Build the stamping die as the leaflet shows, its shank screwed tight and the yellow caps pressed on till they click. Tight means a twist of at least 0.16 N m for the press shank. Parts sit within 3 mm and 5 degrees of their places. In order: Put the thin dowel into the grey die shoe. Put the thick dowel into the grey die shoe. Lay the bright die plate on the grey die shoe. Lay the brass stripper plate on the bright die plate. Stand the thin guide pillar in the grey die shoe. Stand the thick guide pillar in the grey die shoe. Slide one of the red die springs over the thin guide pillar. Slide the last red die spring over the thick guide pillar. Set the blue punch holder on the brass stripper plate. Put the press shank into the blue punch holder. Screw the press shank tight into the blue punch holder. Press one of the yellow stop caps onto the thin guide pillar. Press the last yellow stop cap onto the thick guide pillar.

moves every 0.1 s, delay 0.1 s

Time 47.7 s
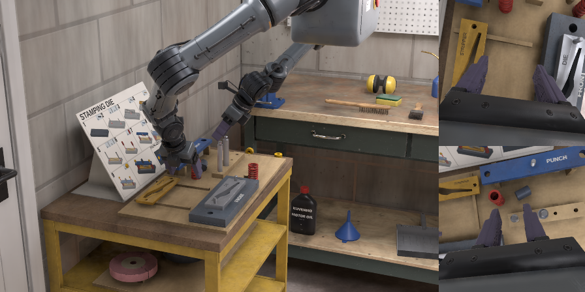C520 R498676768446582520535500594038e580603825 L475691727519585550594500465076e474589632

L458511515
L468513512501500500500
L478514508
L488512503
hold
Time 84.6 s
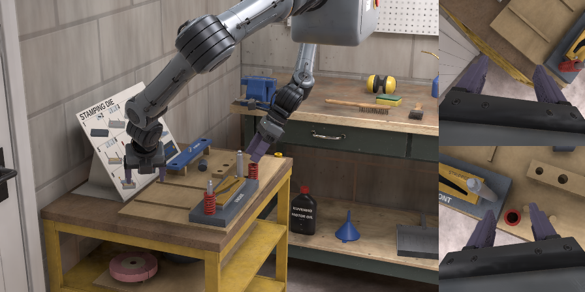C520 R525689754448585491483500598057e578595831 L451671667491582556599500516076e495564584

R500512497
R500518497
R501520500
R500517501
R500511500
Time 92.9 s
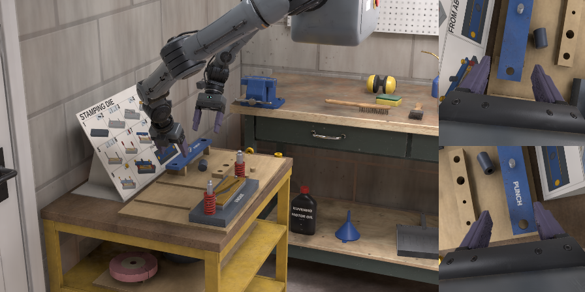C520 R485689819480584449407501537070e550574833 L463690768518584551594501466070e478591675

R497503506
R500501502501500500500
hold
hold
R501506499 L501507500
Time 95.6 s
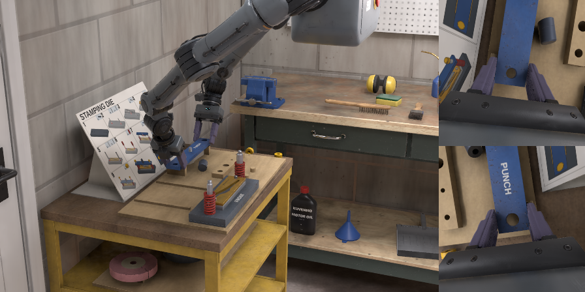C520 R484701821481584449406500535050e545585823 L464701768520584550594499465050e486595685

R497471501 L497471501
R501469491 L501470490
R506473477 L505473476
R506477464 L506477463
R505479458 L505480456
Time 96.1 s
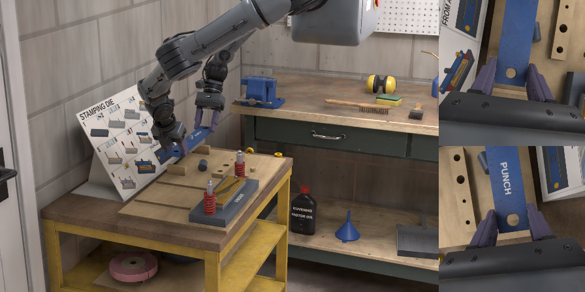C520 R486687815481585450406500535050e550571833 L466687761519585550594500465050e475590668

R504482455 L504482453
R503485454 L504485453
R504486454 L504487452
R504486454 L505487452
R507487454 L509488453
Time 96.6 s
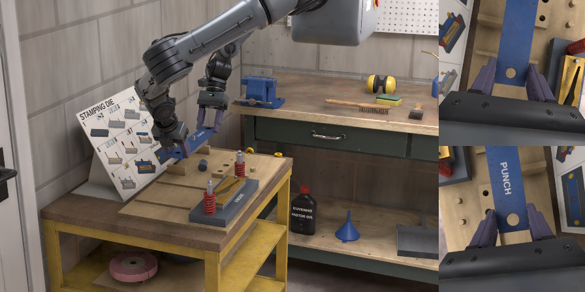C520 R489679789481585450406500535050e554566837 L469679735519584551594500465050e471585639

R512487455e498499500 L513488454
R517487457e500498501 L519488456
R521487459 L522488458
R524487460 L525488459
R525488460 L526489459
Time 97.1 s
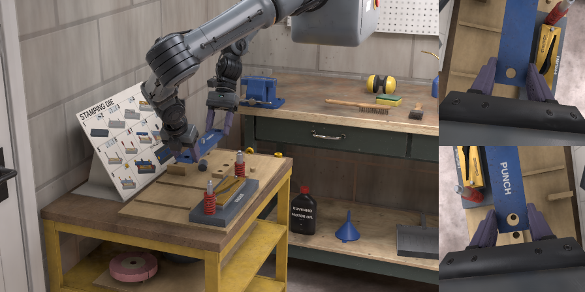C520 R499673765481585450406500535050e554565838 L478673711519584551594500465050e476579613

R525490460 L527491459
R524492461 L526493460
R520499465 L522500464
R515507471 L517508470
R509511480 L510511480
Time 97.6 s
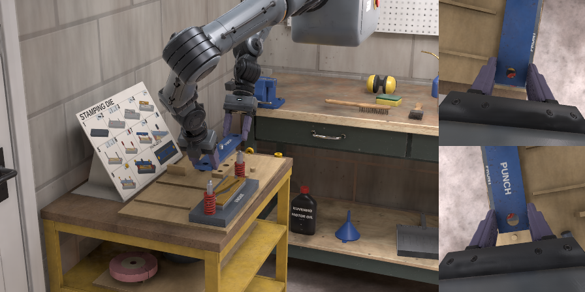C520 R512671744482585450406500534050e553569836 L492671690519584551594500466050e487572593

R504510489 L505510488
R500505496 L502505495
hold
hold
L499499500500501500500
R499499500e500499500 L499501500
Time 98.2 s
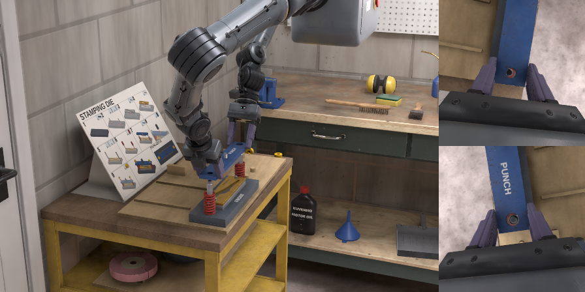C520 R514675740482584450406500534050e552574833 L494675686519584551594500466050e490572590

R499501500499501501500e500501499 L499502501
R499502500e502502500 L499503501
R499502500e501503499 L500503500
R499502500 L500503500
R499503500 L499503500499501500500
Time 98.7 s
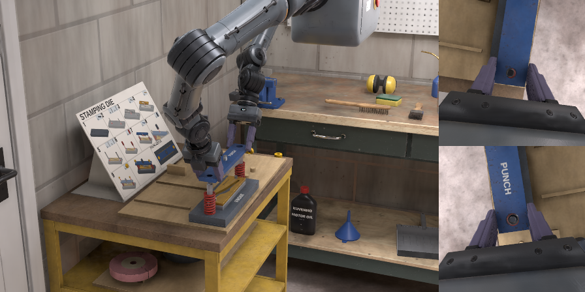C520 R514677740481585450406500534050e551575832 L494677686519584551594500466050e490573591

R499503500 L499503500
R499503500 L500504500
R499502500 L500504500500501500500
R499502500 L500503500
R499502500 L500503500
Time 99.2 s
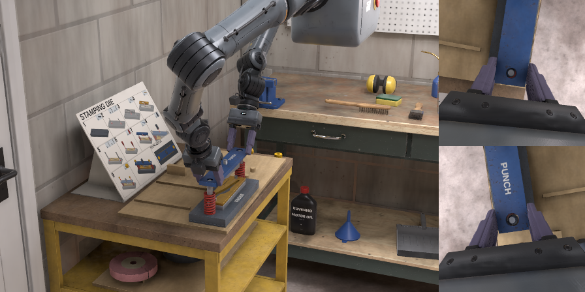C520 R514680740481584450406500534050e551577832 L494680686519584551594500465050e489575592

R499503500 L500503500
R499503500 L500504500
R499503500 L500504500
R499502500 L500503500
R498502500 L499503500
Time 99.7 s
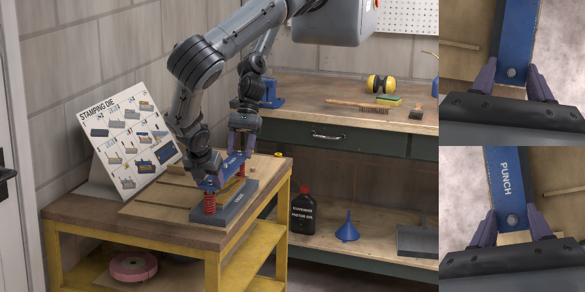C520 R514683740481584450406499535050e551579831 L494683686519584551594500465050e489576593

R498503500 L499503500
R499503500 L500503500
R499502500 L500503500
R499502500 L500503500
R499503500 L500504500
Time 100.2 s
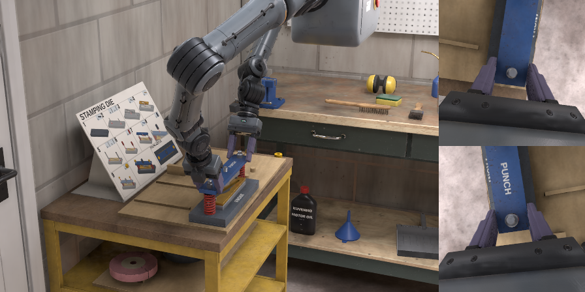C520 R514686740481584450406500535050e551580830 L494686686519584551594500465050e489578594

R499503500 L500503500
L500501500
hold
hold
R499502500500501500520 L500503501500501500520
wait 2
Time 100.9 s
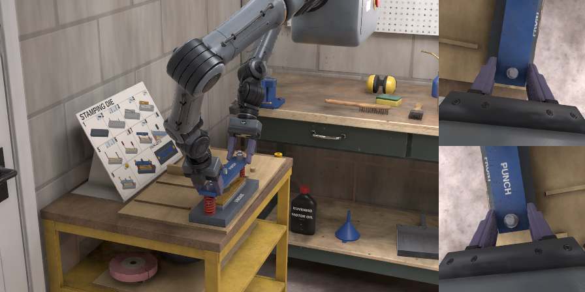C520 R514688740481584449406500535050e551581829 L494688686519584551594500465050e489578595

R500502500
hold
hold
R502499503 L498498495
R504497510 L497494491
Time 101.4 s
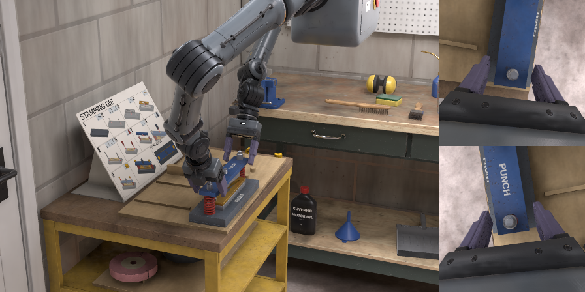C520 R514688740481584450406500535070e551582829 L494688686520584551593500464070e489579596

R506495516 L495490486
R508493521 L493486482
R504491522502499500500 L491486484500497499500
R496489517507497499500 L491488491500492496500
R487490515512496497500 L489489496499488494500
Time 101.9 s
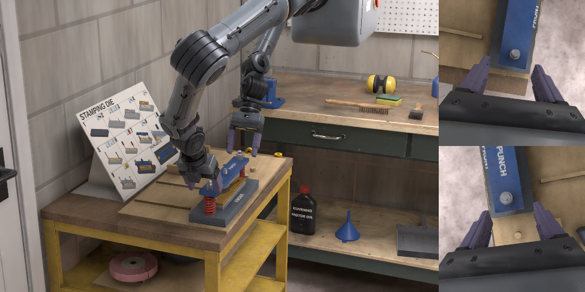C520 R516685748481585450406499535070e556577835 L491683679519584551594499466070e491573590

R481493516515496496500 L486489497499486493500
R481498518516496496500e466484485 L485489497500485492500
R483502517516495496500 L484489496500484492500
R483505517517495496500 L485490496499484492500
R483507516517495497500 L487493497499484493500
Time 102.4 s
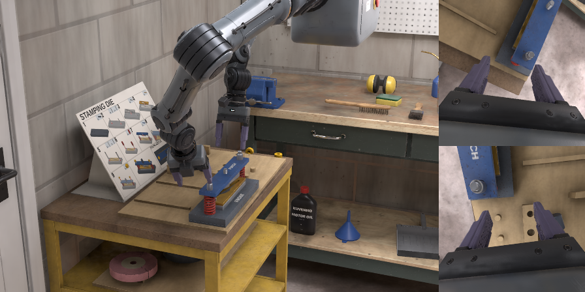C520 R507683758490597476403497526070e542569829 L483676676516582556599484495070e493569586

R483508517517495497500 L489494498500484493500
R483509518516496496500 L490495497500484492500
R481509518516496496500 L488494497499484492500
R481509518517495496500 L487494498499485492500
R483508516517495497500 L488495497500485493500
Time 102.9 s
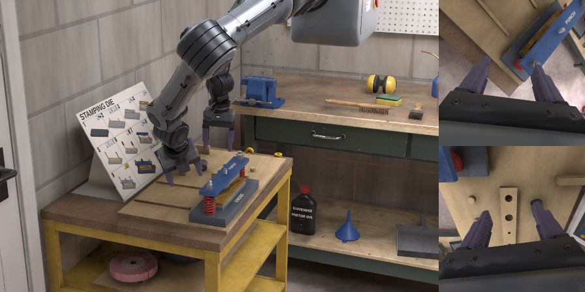C520 R497687768497600506401497516070e527568814 L476673675510581558592470525070e495567584

R485509515516495497500 L487495496500484493500
R484510515515496497500e489516469 L487495496499484492500
R482512516512497497500e494520473 L486495497499484492500
R484515515509497498500e497519477 L486495497500484493500
R486515512507497499500e500519481 L487495497500484493500
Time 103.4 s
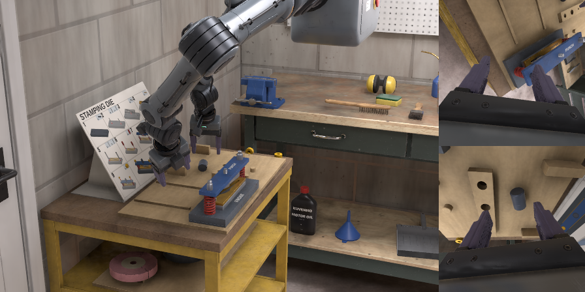C520 R488693777502595532400499508070e518574797 L469670673504580560575458551070e496565583

R492511507505499499500e502515487 L488496496499484492500
R496505503502500500500 L487497496499484492500
R499501501 L487497497500485493500
L488498497500485493500
L490498497499484492500
